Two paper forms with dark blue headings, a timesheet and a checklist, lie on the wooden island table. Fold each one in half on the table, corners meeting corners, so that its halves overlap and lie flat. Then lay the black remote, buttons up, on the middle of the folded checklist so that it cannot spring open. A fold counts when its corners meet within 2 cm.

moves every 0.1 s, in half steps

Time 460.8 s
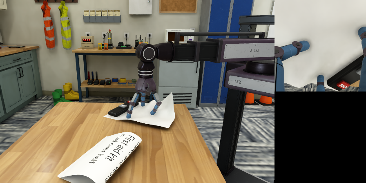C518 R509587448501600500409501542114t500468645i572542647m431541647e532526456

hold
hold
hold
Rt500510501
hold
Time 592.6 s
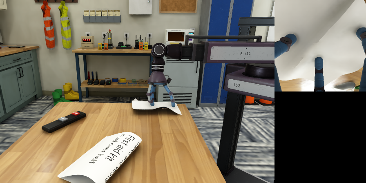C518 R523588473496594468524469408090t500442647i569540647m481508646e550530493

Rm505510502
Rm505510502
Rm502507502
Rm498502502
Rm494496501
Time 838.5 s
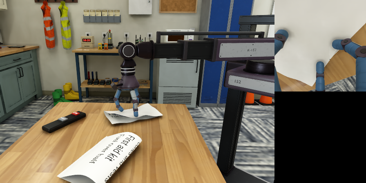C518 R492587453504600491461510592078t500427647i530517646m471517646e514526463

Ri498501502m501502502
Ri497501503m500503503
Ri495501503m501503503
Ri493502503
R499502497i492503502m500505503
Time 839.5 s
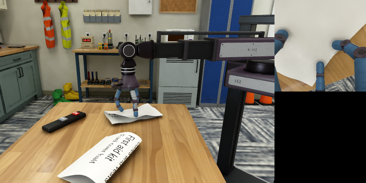C518 R492586452503600491461509592079t500427647i528518647m469518647e514525462

Ri501499499m502499499
Rm503498499
Rm504497498
Ri507504500m498501499
Ri514509501m486508501
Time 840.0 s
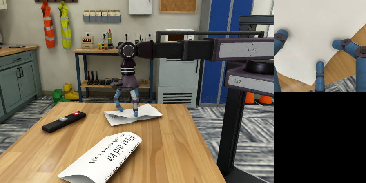C518 R492587452504600491461510592079t500427647i531518646m470517645e514525463

Ri515509501m485509502
Ri515509501m485509501
Ri513507500m487508500
R499500502
hold
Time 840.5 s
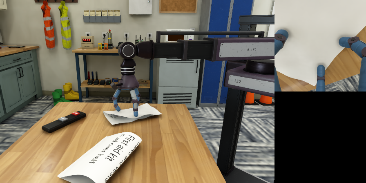C518 R492586452504599491461510592095t500427647i541525646m462524646e514525463

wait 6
Ri505502501m495501501
Ri511506500m485506500
Ri509504501m488505501
hold
Ri509504501
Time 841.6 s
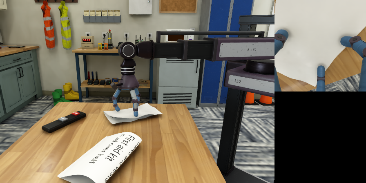C518 R492586452504600491461510592098t500427647i543526646m460525646e514525463

hold
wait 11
R499498502
R499496502
Ri510504501m488505501
Ri509504501m489504501
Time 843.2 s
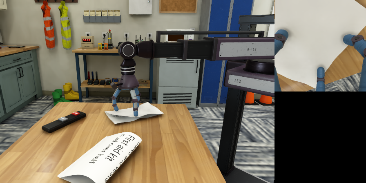C518 R492586453504600491461510592108t500427647i550529647m453528647e514525463

Ri507504500m492504500
Ri507504500m493504500
Ri507504500m493504500
Rt500501500i506503500m494503500
Ri506503500m495503500
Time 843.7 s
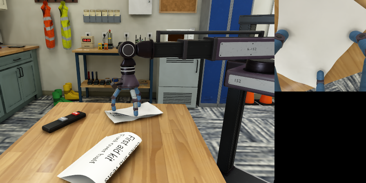C518 R492586453504599491461510592123t500428647i560535648m443534648e514525463

Rt500502500i506503500m495503500
Ri506503500m495503500
Ri506503499m494503500
Rm494503500
Ri503502499m494503499
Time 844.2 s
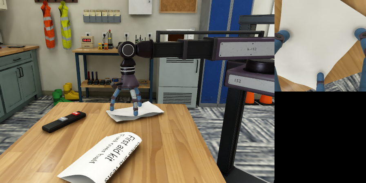C518 R492586453504599491461510592133t500430647i568539647m435538648e514525463

Rm495502499
hold
R500496500
R500484500e501484498
R500474500e501474498
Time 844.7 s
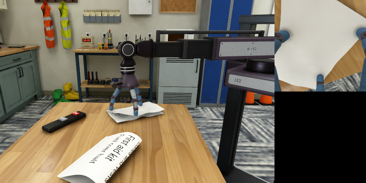C518 R492585453504599491461510592138t500429647i569540647m431540647e514524463

R500474500e501474498
hold
hold
hold
hold
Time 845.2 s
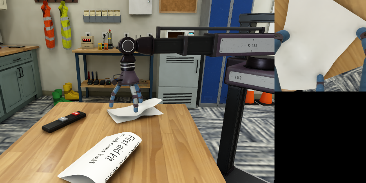C518 R492582453504599491461510592138t500429647i569540647m431540647e514521463

hold
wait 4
R500498500
R500488500e501488498
R500474500e501474498
R500462500e501462498
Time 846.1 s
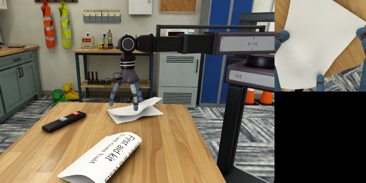C518 R492579453504599491461510592138t500429647i569540647m431540647e514519463

R500464500e501464498
hold
hold
hold
hold
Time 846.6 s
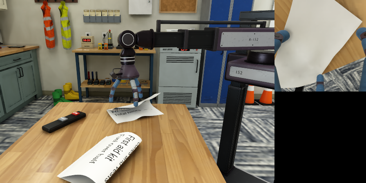C518 R492576453504599491461510592138t500429647i569540647m431540647e514515463

Ri498499499m502499499
Ri487492504m512493504
Ri484490505m516491505
Ri484490504m517491504
Ri483491503m517490503
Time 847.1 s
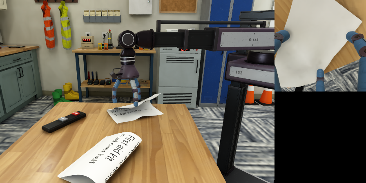C518 R492576453504599491461510592112t500430647i553530651m447531651e514515463

Ri483491501m517490501
Ri483491500m516490500
Ri485491499m515491499
Ri488493498m512493498
Rt500499500i491495498m509495498
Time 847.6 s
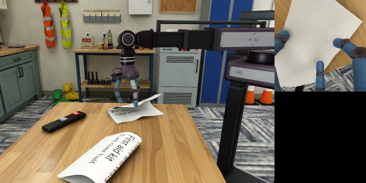C518 R492576453504599491461510592078t500429647i530518651m469517651e514515463

Rt500498499i494496497m506497497
Rt500498500i495497497m505497497
Rt500498500i496497497m504498497
Ri497498498m503498498
R502500501
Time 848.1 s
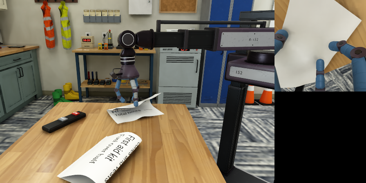C518 R492576453504599491461510592069t500427647i523513647m476514647e514515463

R514500512
R529500527500498500500
R541500538500496500500
R547500540500494500500
R547500540
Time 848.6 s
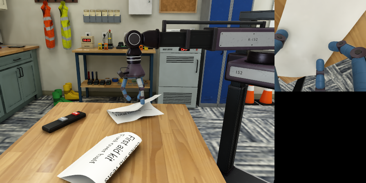C518 R499576459504599491459510591069t500427647i523513647m477513647e520515468

R547500540500496500500
R544500541500496500500
R543500539500494500500
R531500528
hold
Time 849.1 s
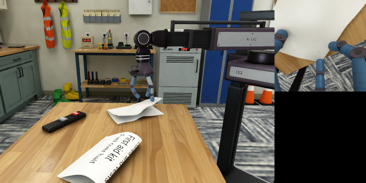C518 R508576467505599490456511589069t500427647i523513647m477513647e530515475

hold
hold
hold
R493500492
R485500485500498500500
R485500485
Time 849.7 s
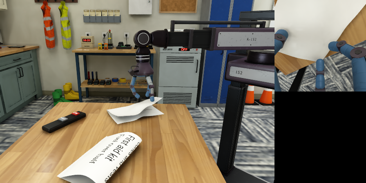C518 R508576466505599491456510589069t500427647i523513647m477513647e529515475

hold
hold
hold
R500502500
R500510500e501510498
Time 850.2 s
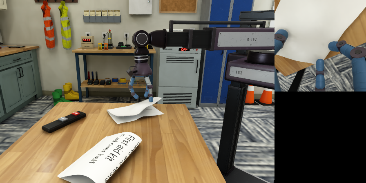C518 R506576465505599491455510589069t500427647i523513647m477513647e528515474

R500526500e501526498
R500542500e501542498
R500552500e500550500
R500548500e500548500
R500532500e500532500
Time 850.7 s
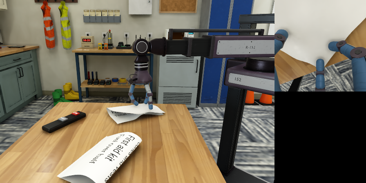C518 R506585465505599491455510589069t500427647i523513647m477513647e528523474

hold
hold
hold
hold
hold
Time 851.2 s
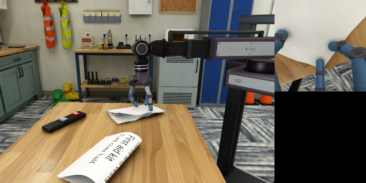C518 R506586465505599491455510589068t500427647i523513647m477513647e528525474

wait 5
R500502500
R500504500
hold
hold
hold
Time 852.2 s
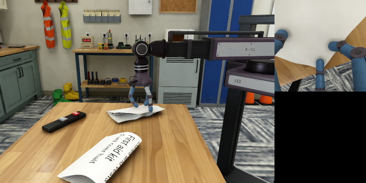C518 R506586465505599491455510589068t500427647i523513647m477513647e528525474

hold
hold
hold
R500502500
hold
hold
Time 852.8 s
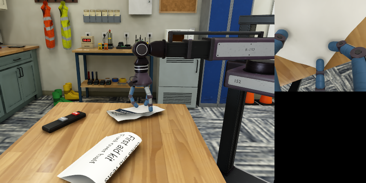C518 R506587465505599491455510589068t500427647i523513646m477513647e528525474

hold
hold
Ri511506501m490506501
hold
Ri511507501m490506500
Ri511507500m489506500
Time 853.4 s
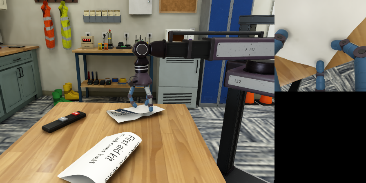C518 R507587465505599491455510589077t500427647i529516646m471517647e528525474

R497500501i511507500m489507500
Ri510506500m487507500
Rm486508501
Rm484509501
Rm484508500
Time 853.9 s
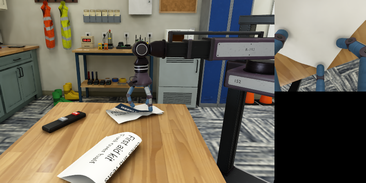C518 R506587465505599491455510589091t500427647i537522646m462522646e528525474

Rm484508500
R500500500500500500500m485507500
Rm487505500
Rm490503501
Rm493501502
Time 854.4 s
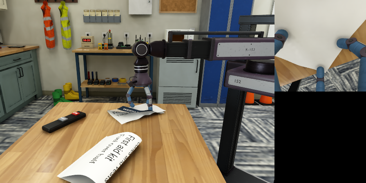C518 R506587465505600492455510589095t500427647i537523646m457525646e528525473

Rm496499502
R502498501m499497503
R500496500m500496503
Rm501496502
Rm501496501
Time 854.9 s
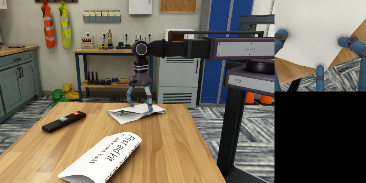C518 R506586465505600492455509589095t500427647i540523646m458523648e528525473

Rm502496499
Rm501498498
Rm499501497
Rm500502498
Rm500502500
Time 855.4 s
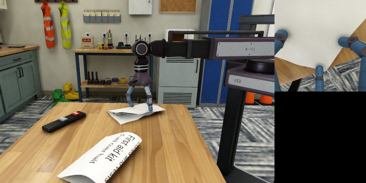C518 R506586465505599491455510589095t500427647i540523646m459522646e528525474

R500500500m500502501
hold
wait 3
R500498500
R500486500e500486500
R500472500e500472500
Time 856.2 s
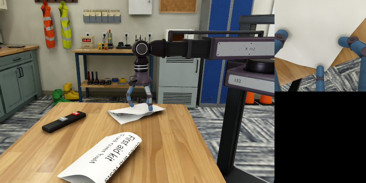C518 R506586465505599491455510589096t500427647i540523646m459524647e528524474

R500462500e500462500
R500466500e500466500
hold
hold
hold
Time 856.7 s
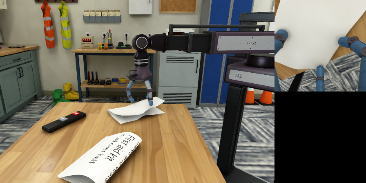C518 R506580465505599491455510589096t500427647i540523646m459524647e528519474

hold
hold
hold
hold
hold
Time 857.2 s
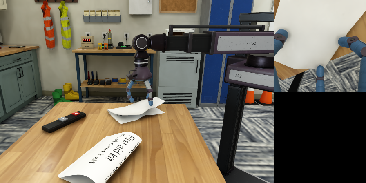C518 R506580465505599491455510589096t500427647i540523646m459524647e528519474

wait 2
R500498500
R500486500e500486500
R500470500e500472500
R500458500e500458500
R500458500e500458500
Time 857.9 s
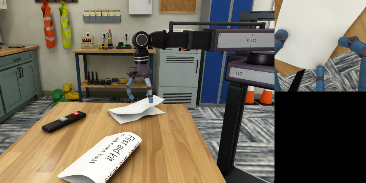C518 R506576465505599491455510589096t500427647i540523646m459524647e528515474

R500472500e500472500
hold
hold
hold
R488500496500498500500
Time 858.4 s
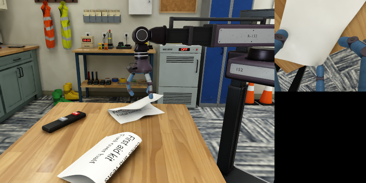C518 R506572465505599491455510589096t500427647i540523646m459524647e528511474

R476500490500494500500
R457500482500490500500
R446500478500488500500
R439500474500486500500
R437500474500486500500
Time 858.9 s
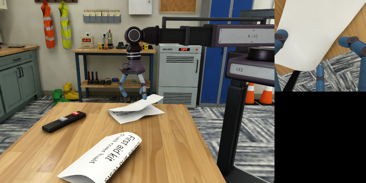C518 R497572461505599491449510586096t500427647i540523646m459524647e519511470

R437500474500484500500
R436500475500484500500
R436500475500484500500
R438500476500486500500
R448500479500488500500
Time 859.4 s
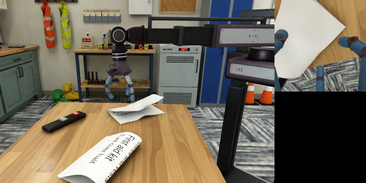C518 R483572456507599492439510579096t500427647i540523646m459524647e504511465

R461500484499492502500
R478500491499494502500
hold
hold
hold
Rt500495500i510506500m489506500
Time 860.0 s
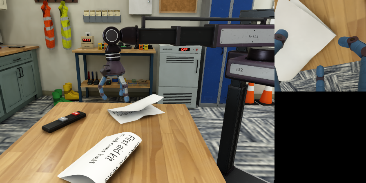C518 R478572454506599492436510576096t500427647i540523646m459524647e499511463

Ri513508500m486508500
Rt500494500i512507500m487508500
Ri509505500m490506500
Ri507504501m493504500
Ri506503501m493504500
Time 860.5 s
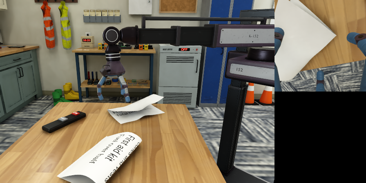C518 R478572454506599492436510576125t500420647i556532647m442533647e499511463

Rt500502500i506503500m494504500
Rt500503500i506504500m494504500
Ri506504499m495503499
Rt500502499i505503499
Rt500501500
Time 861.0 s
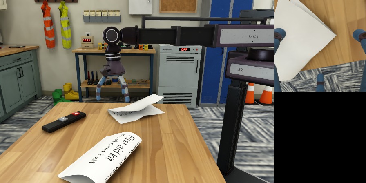C518 R478572454506599492436510576136t500423647i565538647m434538647e499511463

Rt500501500
hold
R503500499
R517502502509504505500
R536502505519510512500
R550502508526512516500
R556498509526512518500
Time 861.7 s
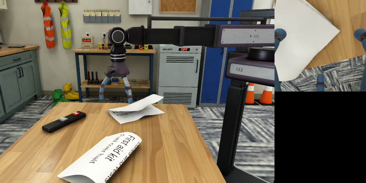C518 R483573455501600501439500579137t500424647i566538646m434539646e507511460

R554496508526512518500
R554492508525512520500
R554488508525514520500
R551486511524512519500
R535488507516508513500
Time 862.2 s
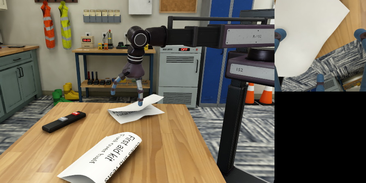C518 R495571457488597521449476582137t500424647i566538646m434539646e526511452

hold
hold
hold
hold
R500502500
